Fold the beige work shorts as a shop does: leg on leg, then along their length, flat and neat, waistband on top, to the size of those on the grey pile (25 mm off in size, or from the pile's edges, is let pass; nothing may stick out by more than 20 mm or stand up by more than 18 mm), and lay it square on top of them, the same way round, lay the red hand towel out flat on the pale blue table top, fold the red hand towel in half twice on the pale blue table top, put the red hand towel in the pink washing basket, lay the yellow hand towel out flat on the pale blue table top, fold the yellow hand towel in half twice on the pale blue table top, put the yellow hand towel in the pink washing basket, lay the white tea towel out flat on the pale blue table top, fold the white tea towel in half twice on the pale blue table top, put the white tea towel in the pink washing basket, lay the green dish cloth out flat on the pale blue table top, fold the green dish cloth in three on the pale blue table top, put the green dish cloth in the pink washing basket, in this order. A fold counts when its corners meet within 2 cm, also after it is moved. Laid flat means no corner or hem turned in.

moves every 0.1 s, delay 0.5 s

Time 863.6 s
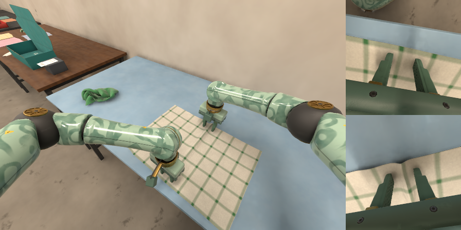C545 R541635363499600502576502435037e575559302 L495637303502600499424502565037e423563301 E500545

R501503499500500500496 L500503499500499500496
hold
L500502499
hold
hold
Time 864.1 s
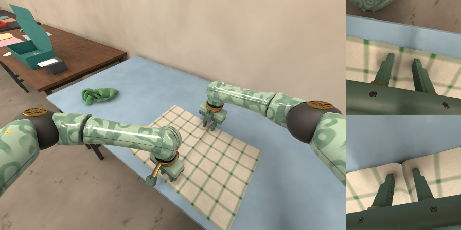C545 R541635363499600502576502435033e575559302 L495637303502600499424503565033e423563300 E500545

hold
hold
hold
hold
hold
hold
L500503499
hold
L500502499
hold
hold
hold
hold
hold
hold
hold
hold
hold
hold
hold
hold
hold
hold
hold
L500503499
hold
L500502499
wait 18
R500504500499500500495 L500503499499500500495
hold
R501503499 L500502499
R501503499
R501503499500500500496 L500502500500500499496
hold
hold
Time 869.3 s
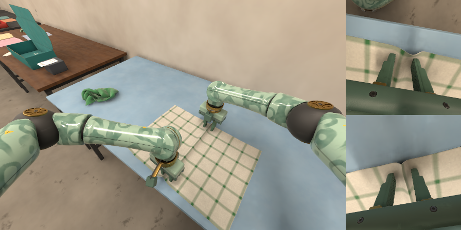C545 R541635364499600502576502435024e575559302 L495637303502600499424502564025e423563301 E500545

L501502499499500500500
hold
hold
R501504499500500500496 L500503500500500500495
hold
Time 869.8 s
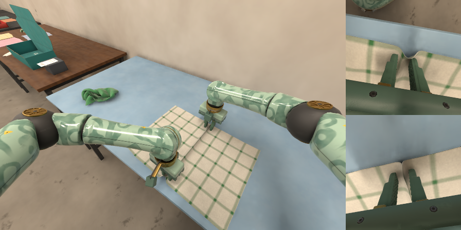C545 R541635364499600502576502435020e575559302 L495637303502600499424502564021e423563301 E500545

R501503499 L500502499
hold
R500503499499500500495 L500502500499500499496
hold
L500502499500500500500
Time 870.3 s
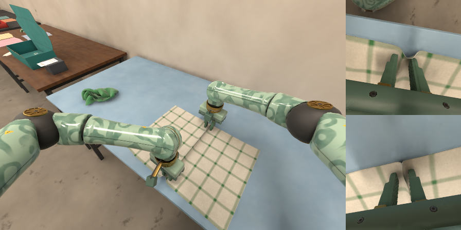C545 R541635364499600502576503435017e575559302 L495637303502600499424502564017e423563301 E500545

hold
R500504499500500500497 L501503499500500500496
R500503499
L500502500
hold
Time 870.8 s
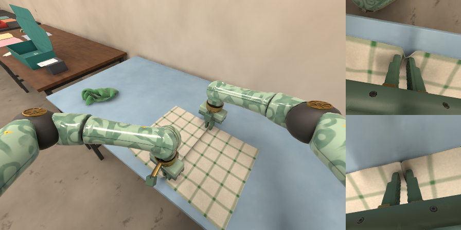C545 R541635363499600502576502435012e575559302 L495637303502600498424503564013e423563301 E500545

R501503499499500501497 L500502499500500500497
hold
R500503499500500500504 L500503500499500500504
hold
R500504499500500500495 L500502500500500500495
hold
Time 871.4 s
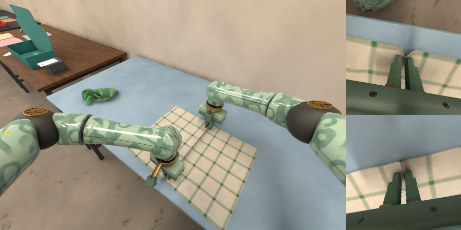C545 R541635363499600502576502435003e575559302 L495637303502600499424502564003e423563301 E500545

R500503499
hold
L500503499
hold
hold
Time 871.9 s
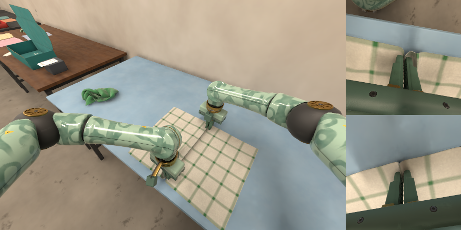C545 R541635363499600502576503435002e575559302 L495637303502600499424502565002e423563301 E500545

L500502500
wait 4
R501497499499500500500 L499496500
R501489499 L499488500
R501478500498500499500 L500478500501500501500
R500470500 L500471499501500502500
R500467500499500499500 L500468499
R500467500 L500468499
R500468500 L500468499
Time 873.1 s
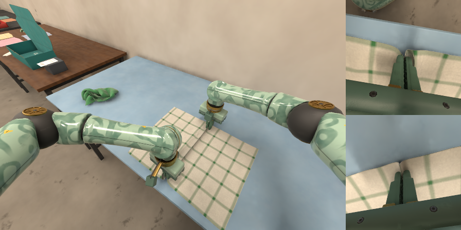C545 R542633363499600501576502435002e576558301 L495634302502600499424503565002e423562301 E500545

R500468499500499500500 L500468499500499500500
R500468499 L500468499
R500469499e502480502 L500469499
R499474499 L500474498
R499481500 L499481498
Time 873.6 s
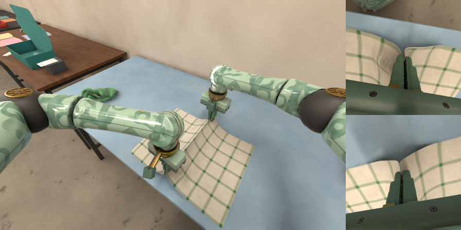C545 R541617363500600500576500435002e579550302 L495618303500600500424501564002e423549303 E500545

R500490500499499500500 L499490499
hold
L500500500
hold
R500500499
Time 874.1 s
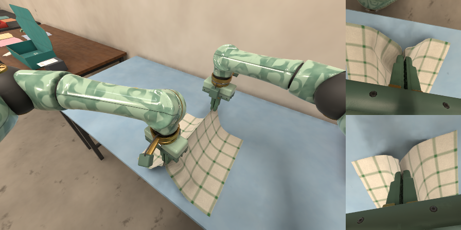C545 R541603363500600500577500436002e581541303 L494604302500600500423500564002e422538304 E500545

hold
L500500499
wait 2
R500505500 L500505499
R500510500 L500511500
R500517499501501499500 L499518501
R500521499 L498522501e499520499
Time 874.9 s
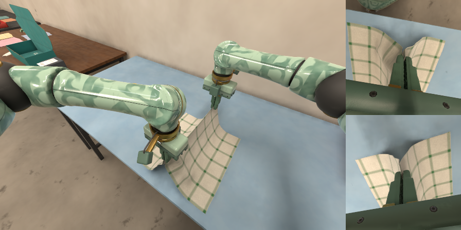C545 R541602363500600499577500437002e580541303 L494603302500600500423500564002e422538304 E500545

R500524499 L498525500
R500524500 L499525501
R500525500 L499525501
R500524499 L499524501
R500523499 L498524500
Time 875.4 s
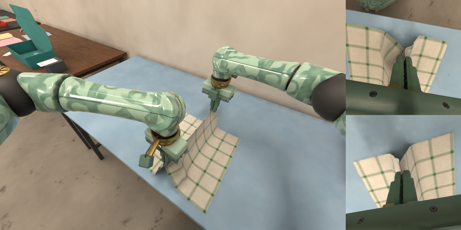C545 R541609363500600500577499436002e580545303 L494610303500600499423500564002e422543304 E500545

R500524500 L498524500
R500524500501501500500 L499524501
R500523500 L499524501500501500500
R500519499 L499520501
R500513499 L499514500
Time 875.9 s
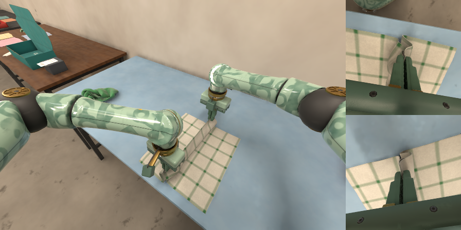C545 R541622363501600500577499436002e577552302 L494624303500600500423500564002e422553302 E500545

R500506500
R500503499 L500502499
hold
hold
hold
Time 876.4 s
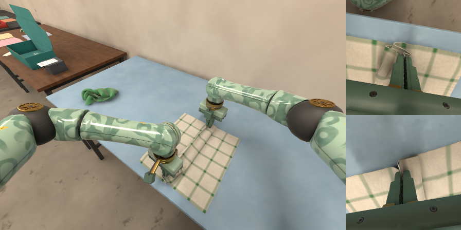C545 R541633363501600500576500435002e575558302 L493634304500600499424501565002e423560301 E500545

R501499499499500501528 L499498500501500501528
R501498499 L499497500
L500497500
R500498500
hold
hold
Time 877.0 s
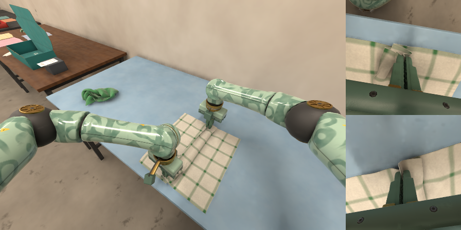C545 R541633363500600500576500435004e575559302 L493635304500600500424500565002e423561301 E500545

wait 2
R500489499500502500503 L500489500500502500503
R500477498500504500508e509484502 L500477501500504500508
R500467497501506500500e513477502 L500468503500506500500
R500466494501507499507 L499466504499508500508
R501476492500511499500 L498476506499511500500
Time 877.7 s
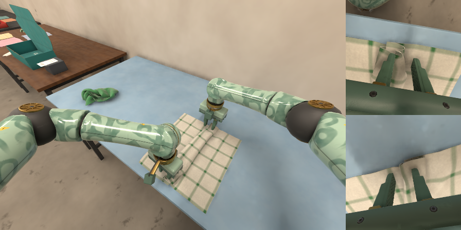C545 R542633363500600500576500435030e575559302 L493634304500600500424499565030e423561301 E500545

R501490490500514500508 L498490508499514500507
R502499487500515500500 L497498511500516500500
R505500485500516500508 L497500514500517500508
R505499481500517500500 L496500515500517500500
R506499479500517500507 L495500517500517500507
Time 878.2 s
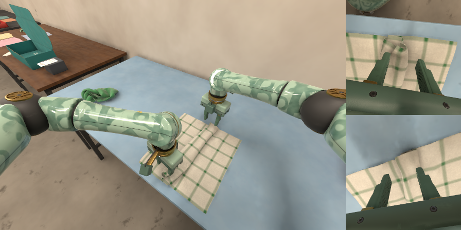C545 R541620361500600501569500428045e581549302 L493621306500600500431500572046e421551303 E500545

R506499478500517500500 L496499519500516500500
R506499478500517500508 L496500519500516500508
R505500478500517500500 L497500519500517500500
R503500478500517500506 L499500519500517500506
R501500479500517500500e510491495 L501499518500517500500
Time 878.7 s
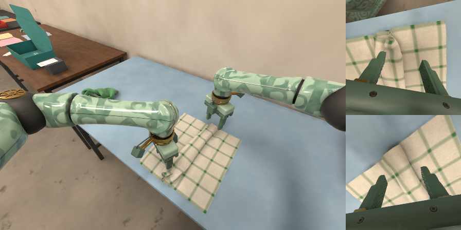C545 R543619353500600501545500411069e590546299 L491620313500600500456500590069e420553302 E500545

R500500480500517500504 L502499517501517500504
R499501480500516500500 L503501517501517500500
R496502479500516500504 L505502518500517500504
R495503478500517500500 L507504518500517500500
R495504478500517500504 L507505519500516499504
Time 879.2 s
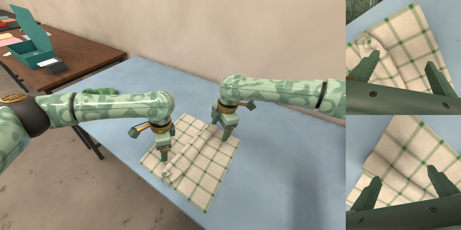C545 R546619343500600501518501402082e597544296 L490620322500600499482501598082e421555302 E500545

R494506479500517501500 L508506519500516499500
R494508479500517500504 L508508518501517500504
R494509480500517500500 L508509518501517500500
R494510481500516500500 L507511517501517500500
R494515483500516500500 L506515515500516499500
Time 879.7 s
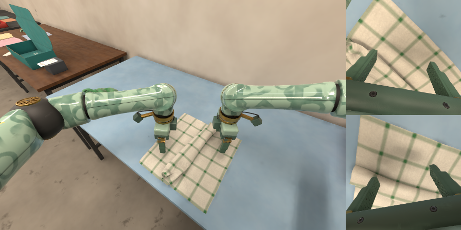C545 R544620331500600501484501401094e601540293 L492621333499600499517501599095e428559302 E500545

R495519485500515500500 L505519513500515499500
R497521489500512500500 L504522509501512500500
R498520493500508500500 L503520506501508500500
R499512497 L501513503501504500500
R499504499
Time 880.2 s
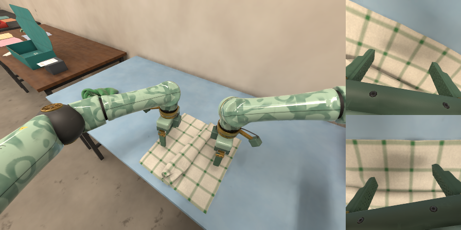C545 R541625320500600500454500411098e601542293 L497627343500600499546501589098e438563302 E500545

hold
hold
hold
R500500499 L500500499
R500501499 L500501499
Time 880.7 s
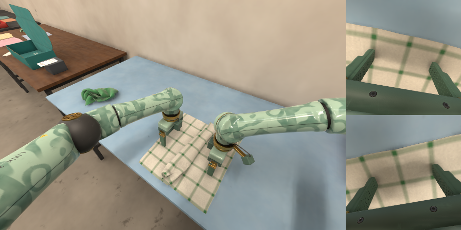C545 R540634316501600500441500419098e600546294 L498635347500600499559501580098e444567300 E500545

hold
R500501500 L500501500
R500502500 L500501500
L500501499
R500501499 L500501499
R500501499
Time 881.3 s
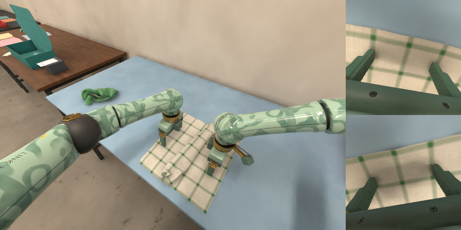C545 R540634316500600500441500419098e600547294 L498636347500600500559500580098e444568300 E500545

hold
hold
R502500498 L498501501
R505501496 L494501503
R508501494 L491501505499500500503
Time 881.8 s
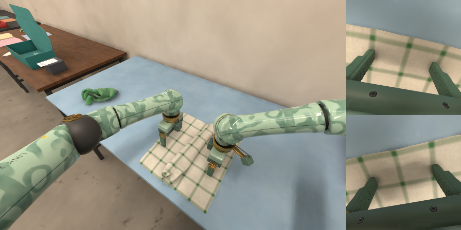C545 R540635316500600500441500419098e600547294 L498637347500600500559500580098e444568300 E500545

R509501493 L490501506
R509501493 L490501507
R509501494 L490501507500500501497
R509501494 L490501506
R510501493 L491501506
R510501493 L491501506
